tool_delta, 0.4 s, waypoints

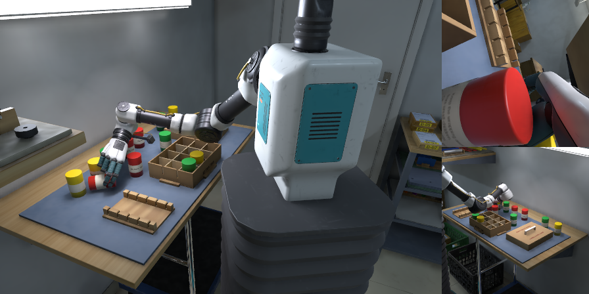R -380 564 833, -41 84 -35, 29 -25 -93, 55, tips 15 12 124, 24 82 125, 6 82 126, -10 40 66, -21 39 60. Base. Camera 603, 0 46 89, 100 -1 0

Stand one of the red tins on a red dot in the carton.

R500500500500500500487t500505500i500492500m500492500r500500500l500500500 B500500500
